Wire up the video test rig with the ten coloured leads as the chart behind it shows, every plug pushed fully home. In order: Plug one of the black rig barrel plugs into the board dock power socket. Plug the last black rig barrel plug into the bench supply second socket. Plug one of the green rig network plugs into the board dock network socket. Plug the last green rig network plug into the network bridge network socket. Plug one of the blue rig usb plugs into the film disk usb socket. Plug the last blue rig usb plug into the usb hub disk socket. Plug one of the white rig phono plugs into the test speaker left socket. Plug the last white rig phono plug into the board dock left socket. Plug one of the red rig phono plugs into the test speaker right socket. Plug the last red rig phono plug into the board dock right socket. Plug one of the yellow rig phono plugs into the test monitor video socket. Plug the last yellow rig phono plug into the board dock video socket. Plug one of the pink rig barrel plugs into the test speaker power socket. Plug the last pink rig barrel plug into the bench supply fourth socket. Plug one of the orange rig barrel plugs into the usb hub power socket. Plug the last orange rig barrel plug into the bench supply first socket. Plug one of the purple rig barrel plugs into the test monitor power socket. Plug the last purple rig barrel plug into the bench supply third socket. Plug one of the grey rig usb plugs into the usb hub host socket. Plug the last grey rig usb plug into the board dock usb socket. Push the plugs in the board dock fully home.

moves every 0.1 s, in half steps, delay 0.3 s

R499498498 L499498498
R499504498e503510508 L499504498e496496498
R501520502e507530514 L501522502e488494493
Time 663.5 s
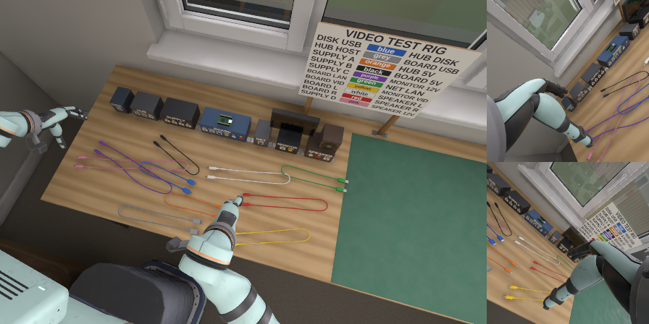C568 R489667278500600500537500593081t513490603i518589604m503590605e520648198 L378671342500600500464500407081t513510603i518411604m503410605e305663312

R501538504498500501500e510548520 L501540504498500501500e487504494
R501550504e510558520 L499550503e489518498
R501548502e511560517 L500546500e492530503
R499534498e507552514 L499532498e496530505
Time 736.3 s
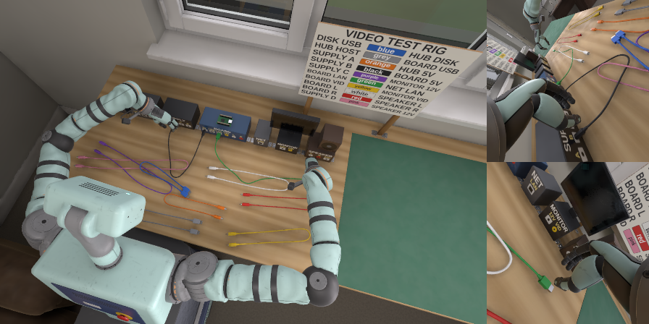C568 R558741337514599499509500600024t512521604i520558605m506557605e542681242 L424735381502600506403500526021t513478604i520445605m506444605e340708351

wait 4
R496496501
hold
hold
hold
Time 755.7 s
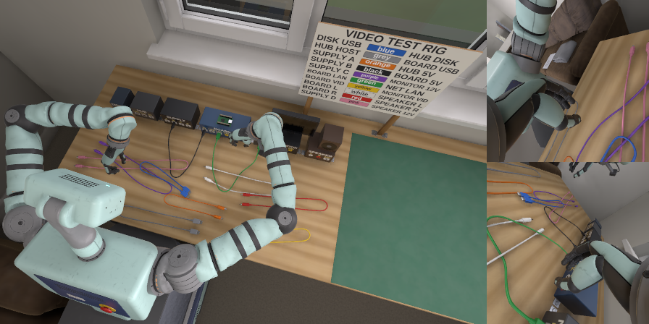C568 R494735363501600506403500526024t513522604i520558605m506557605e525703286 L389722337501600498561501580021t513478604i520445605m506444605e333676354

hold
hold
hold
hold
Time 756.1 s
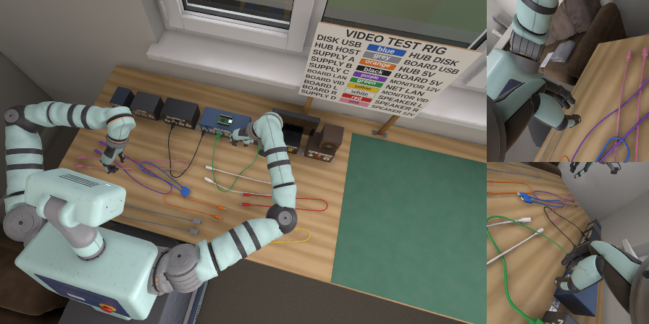C568 R494735363501600506403500526024t513522604i520558605m506557605e525703286 L389722338500600500560500580021t513478604i520445605m506444605e333676354

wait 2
L516506492t500502500i500497500m500497500
L536514486
L559520481
L576526477
L590534473
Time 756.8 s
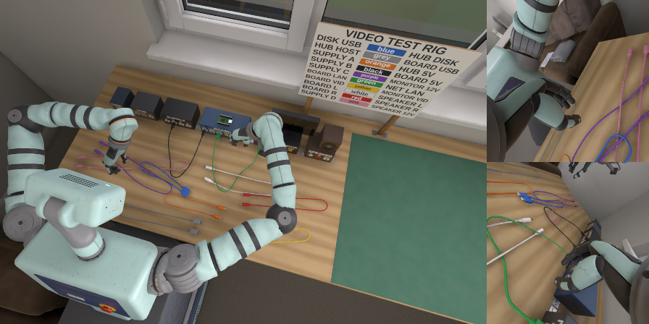C568 R494735363501600506403500526024t513522604i520558605m506557605e525703286 L393724336500600500560500580024t513479604i520443605m506442605e338678355

L599538469
L603538468
L601536468
L590534470
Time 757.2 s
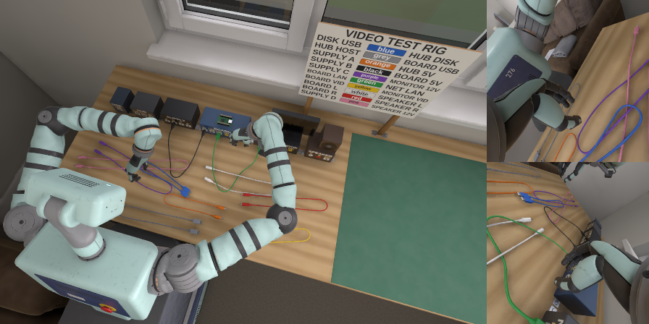C568 R494735363501600506403500526024t513522604i520558605m506557605e525703286 L410730332499600500561501580025t513479604i520442605m506441605e352683356

L579530475
L562522481
L542514487
L519506492
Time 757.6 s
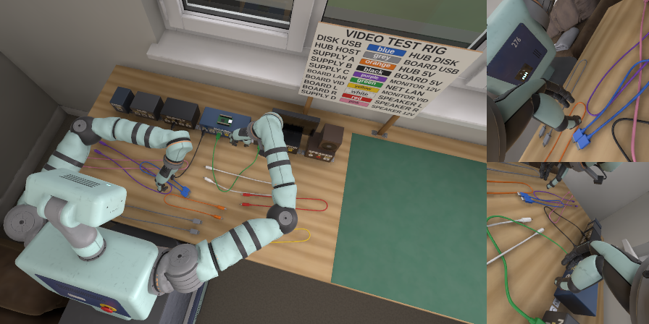C568 R494735363501600506403500526024t513522604i520558605m506557605e525703286 L433740325499600500560501580025t513479604i520442605m506441605e379690350

hold
hold
hold
hold
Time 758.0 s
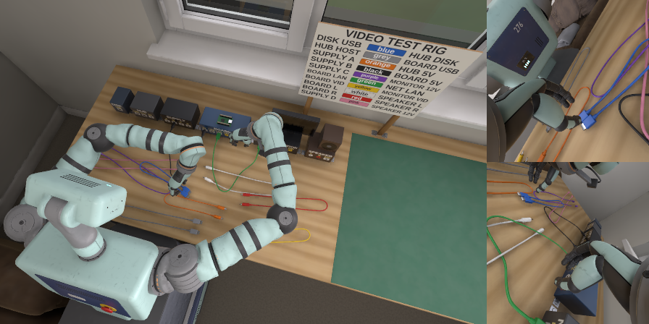C568 R494735363501600506403500526024t513522604i520558605m506557605e525703286 L439742324500600500560500580025t513479604i520442605m506441605e385691347

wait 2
L494512509t500495500i500505500m500505500
L489526519
L486532523i500505500m500505500
L488532522t500497500i500503500m500504500
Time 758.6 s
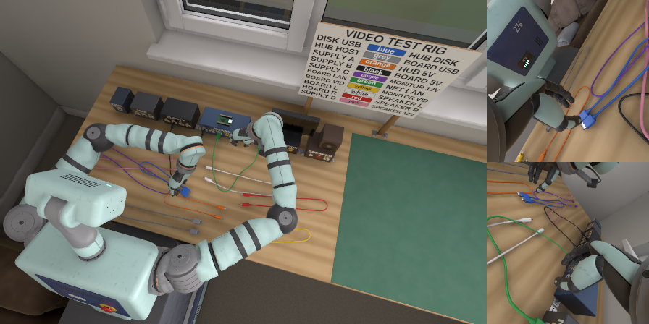C568 R494735363501600506403499526024t513522604i520558605m506557605e525703286 L439742324500600500560500580025t512479604i520442605m506441605e384691347

L492530513t500497499i499502499m500502499
L495526503t500500501i500501500m500502500
L497522499t500498500i499502500
L497516499t501492498i499505499m500504499
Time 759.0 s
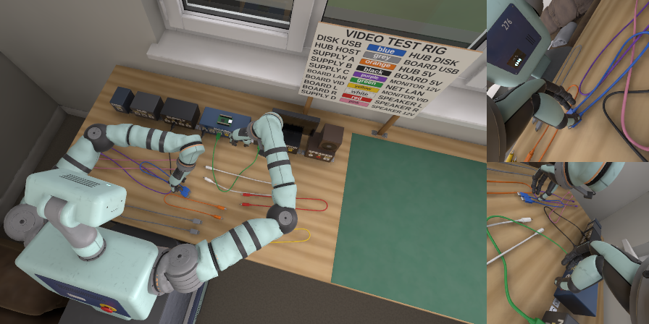C568 R494735363501600506403500526024t513522604i520558605m506557605e525703286 L437750329500600500560500580014t513474604i520447605m506447605e383695348

L497506499t500498500i500501500m500501500
Lt500501500i500499500m500499500
L498498497
hold
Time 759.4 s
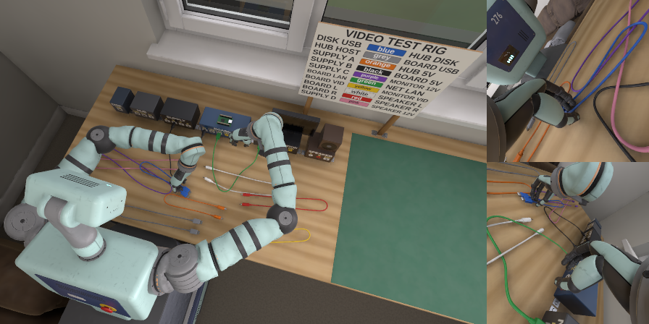C568 R494735363501600506403500526024t513522604i520558605m506557605e525703286 L437755330500600500560500580007t513470603i519451605m506450604e383698348

Lm500499501
Lt500501501
Lt500501501m500499501
hold
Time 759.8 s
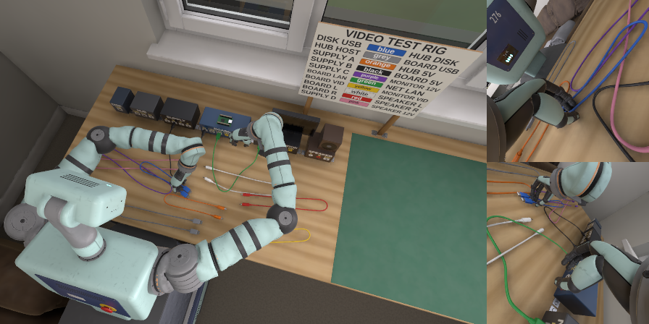C568 R494735363501600506403500526024t513522604i520558605m506557605e525703286 L437755329500600500560500580011t513472604i520449605m506449605e383698348

L497498499t499502500
hold
Lt500498500i500502500m500503500
Lt500495500i500504500m500505500
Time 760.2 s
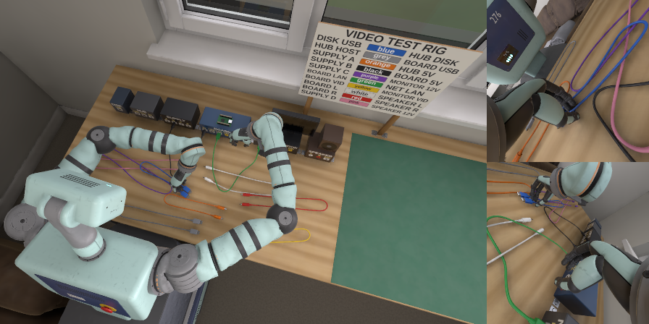C568 R494735363501600506403500526024t513522604i520558605m506557605e525703286 L437755329500600500560500580012t513473604i520449605m506449605e383698348

Lm500506500
Lt500495500i500504500m500506500
Lt500495500i500504500m500506500
Lt500495500i500504501m500501500
Lt500499499i500505500
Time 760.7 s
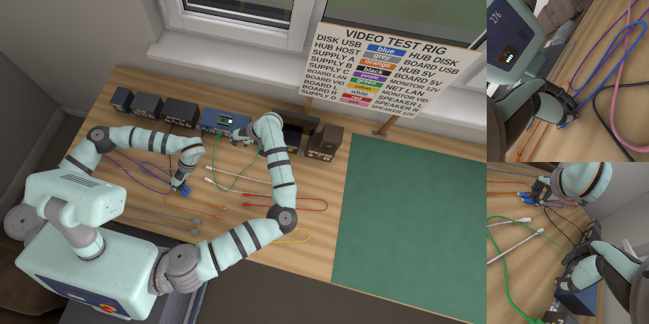C568 R494735363501600506403500526024t513522604i520558605m506557605e525703286 L437755330500600500560500580004t513469605i520452605m506453606e383698348

Li500506499
Lt500495499i500503499m500503499
Lt500490498i499503499m499505498
L497498499500498500500t501488497i499503499m499505498
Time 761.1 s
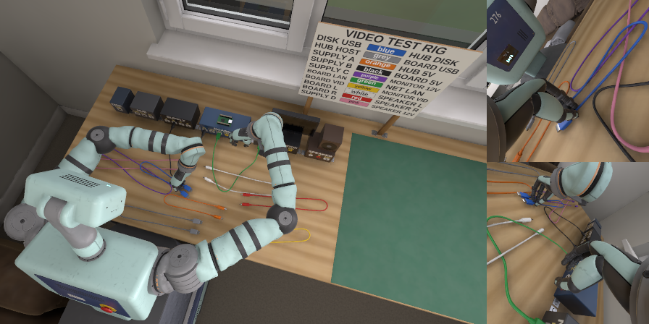C568 R494735363501600506403500526024t513522604i520558605m506557605e525703286 L437755329500600500560500580001t513469605i520457606m506454606e383698348

L501494504500484500500m499505498
L504492509500470500500i499503499
L506496513500462500500
L506500513500462500500t500492498i499503499m500504499
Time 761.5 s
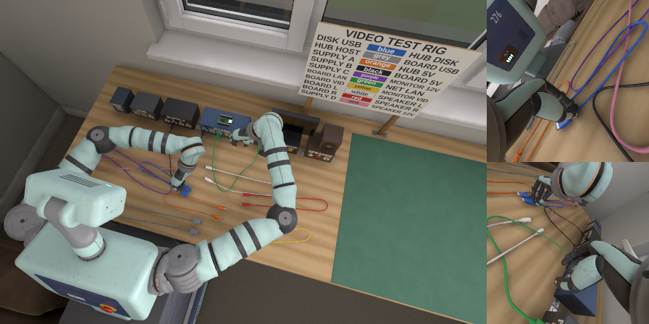C568 R494735363501600506403499526024t513522604i520558605m506557605e525703286 L437754330500600500556500583000t513468605i520458606m505456606e382698349

L503500508500476500500
L498498501
Lt501491498m500504498
hold
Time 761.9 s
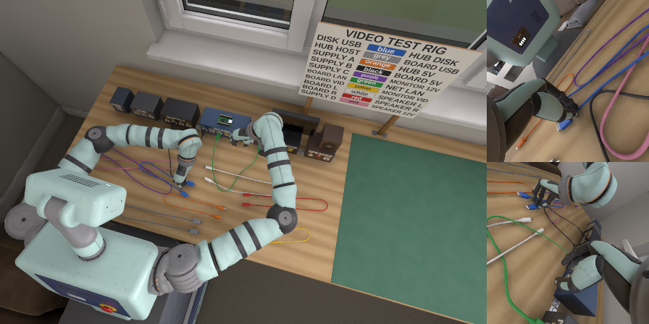C568 R494735363501600506403500526024t513522604i520558605m506557605e525703286 L439754333500600500534500594000t513467605i520458606m505456606e378702350

hold
Li500503499
Lt500497498i501499500m500500499
Lt500506499i501489501m500492499
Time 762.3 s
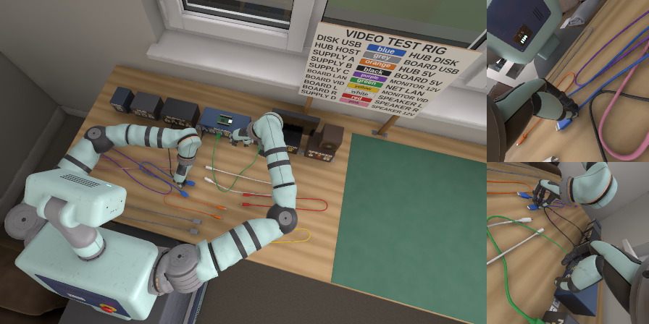C568 R494735363501600506403500526024t513522604i520558605m506557605e525703286 L439754333500600500534500594000t513467606i520458606m506456606e378702351

Lt500512499i500488500m500486500
Lt500514499i500483499m499486499
Lt500510500m500491500
Li500493500m500497500
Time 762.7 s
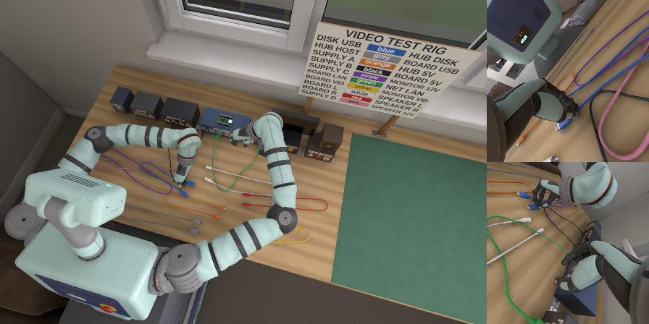C568 R494735363501600506403499526024t513522604i520558605m506557605e525703286 L439755333500600500534500594007t513471605i520452606m506450605e378702351

Lt500501500
hold
L499484498
L499472496
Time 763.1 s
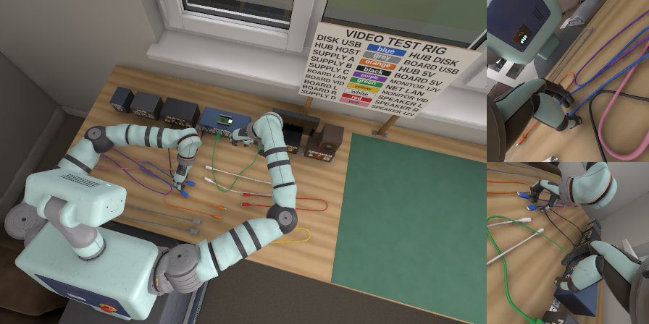C568 R494735363501600506403500526024t513522604i520558605m506557605e525703286 L439755333500600500534500594027t513480605i520441605m506441606e378702351

L505468490
L511468483
L512472482
L513478484
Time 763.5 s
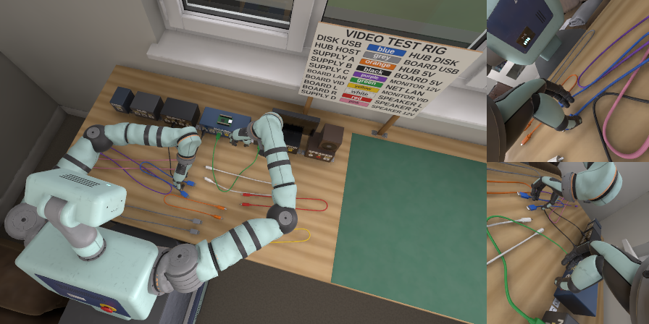C568 R494735363501600506403500526024t513522604i520558605m506557605e525703286 L440750332500600500534500594026t513480605i520441605m506441606e379699350

L507486488
hold
hold
hold
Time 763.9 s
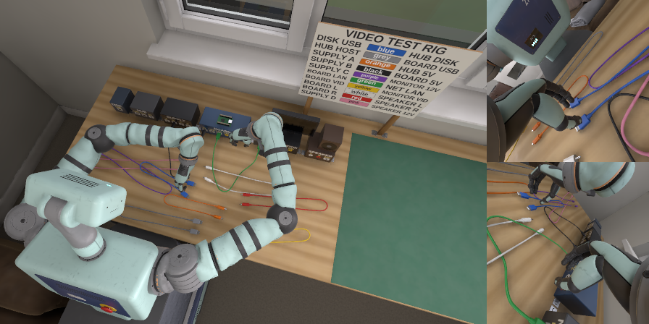C568 R494735363501600506403499526024t513522604i520558605m506557605e525703286 L443746329500600500534500594026t513480605i520441605m506441606e382697349

hold
L499496498
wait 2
L496498498
hold
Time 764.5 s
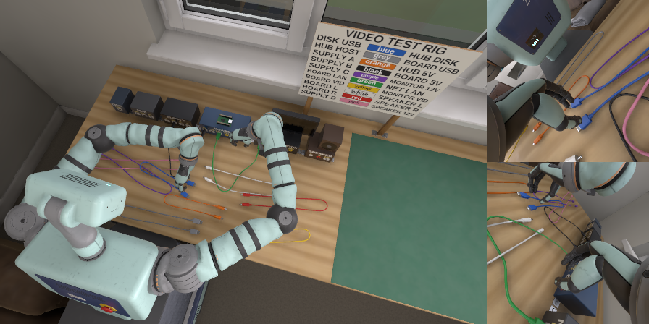C568 R494735363501600506403499526024t513522604i520558605m506557605e525703286 L443746329500600500534500594026t513480605i520441605m506441606e382697349

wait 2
L498510508500496500500
L501526516500494500500
L500532512500496500500e504528495
L498528504
L497522499
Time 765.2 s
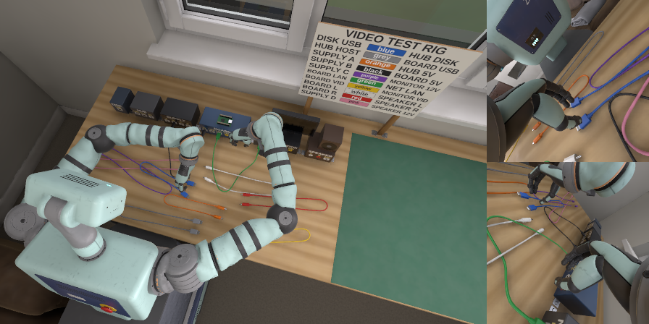C568 R494735363501600506403500526024t513522604i520558605m506557605e525703286 L443748331500600500532500595026t513480605i520441605m506441606e382699349

L497518499
L497508499
hold
hold
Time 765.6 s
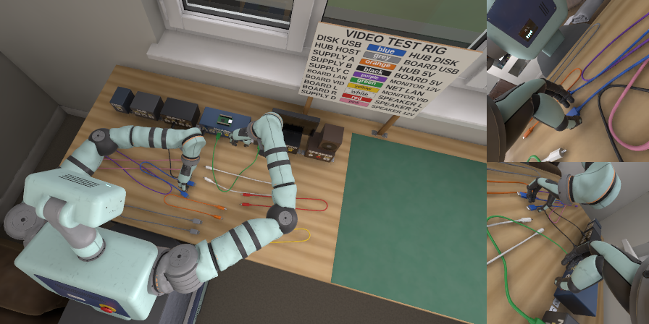C568 R494735363501600506403500526024t513522604i520558605m506557605e525703286 L443754332499600500531500595026t513480605i520441605m506441606e382703348

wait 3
Lm499500500
Lt499500500
hold
hold
Lt500495500i500505500m500505500
hold
Li500506500m501505500
Lt500495500i500506500m501505500
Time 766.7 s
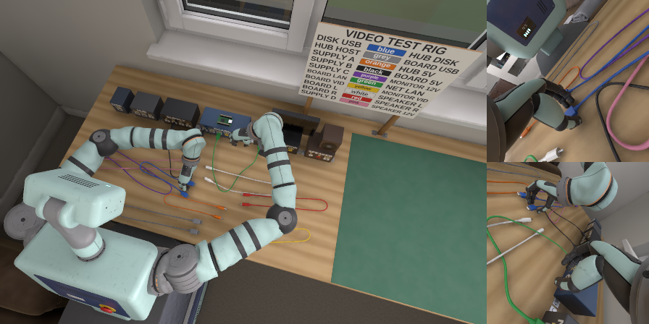C568 R494735363501600506403500526024t513522604i520558605m506557605e525703286 L443755332500600500531500595026t513480604i520441605m505442605e382703348

Lt500494500i500506500m500505500
Li500506500m500505500
Lt500492500i500506500m500506500
Lt500497499i500506500m500501500
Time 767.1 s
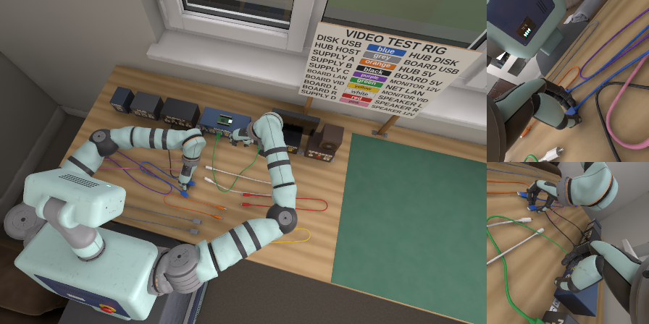C568 R494735363501600506403500526024t513522604i520558605m506557605e525703286 L443755332500600500531500595017t513478605i520448606m506448606e382703348

Lt500492498i499503499m500503499
Lt501484495i498505498m499506497
Lt502476492i498507496m499509495
Lt502475491i498509496m499511494
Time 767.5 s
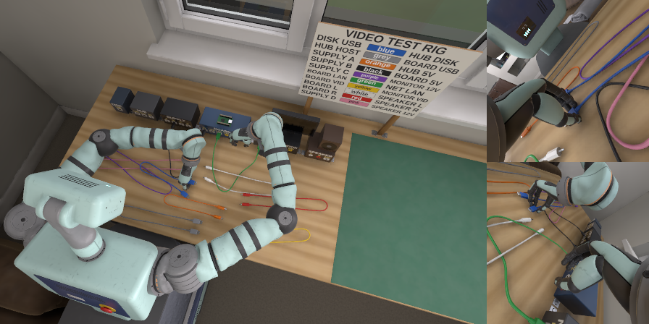C568 R494735363501600506403500526024t513522604i520558605m506557605e525703286 L443755332500600500531500595012t513477606i521454606m506451606e382703348

L496490498500498500500
L496468498i498509496
L484448508500492500500
L461442525500480500500
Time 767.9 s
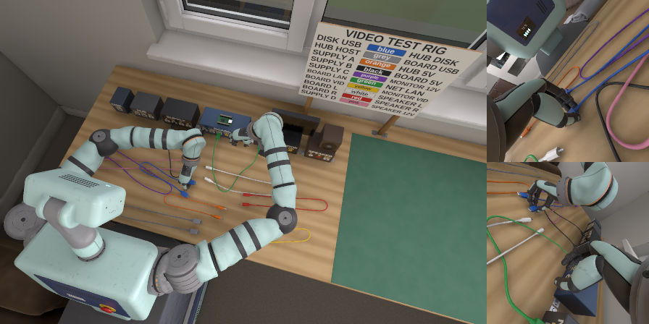C568 R494735363501600506403499526024t513522604i520558605m506557605e525703286 L443755332500600500531500595009t513474605i520455605m505451605e382703348

L437444543499470498500
L418450558499460498500
L410456566498454501500
L408458567498452501500
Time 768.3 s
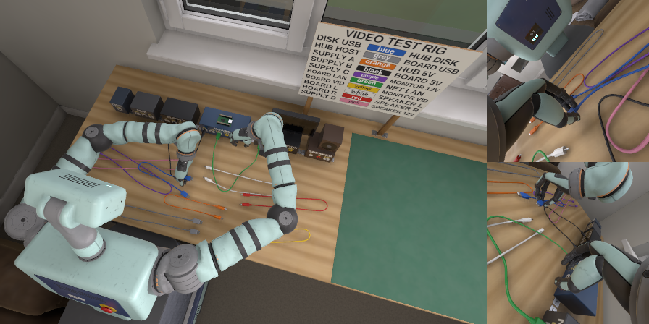C568 R494735363501600506403499526024t513522604i520558605m506557605e525703286 L438744336500600501520499598009t513474605i520455605m505451605e370698354

L408462567500452500500
L406470568500452500500
L404478570500450500500
L404488570500450500500
